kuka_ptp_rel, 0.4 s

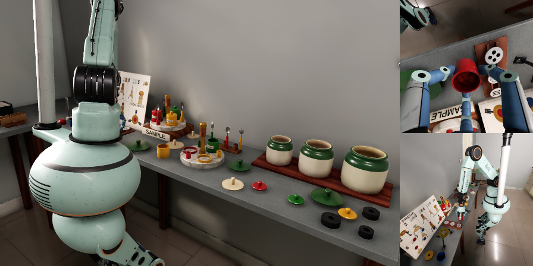R joints -47 35 124 -26 10 28, 267 321 822, 7 9 -99, 71 69 12, 48, tips 0 -33 146, 27 16 146, -28 16 146. Torso joints 286. Base. Camera -556 -777 1322, 76 54 -36, 58 -81 2

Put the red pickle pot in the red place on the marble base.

PTP_REL {A1 7.54, A2 -9.66, A3 4.94, A4 2.32, A5 4.57, A6 12.99}
GRIP(32.8)
SET_index({index_x 0.1, index_y -0.5, index_z 1.0})
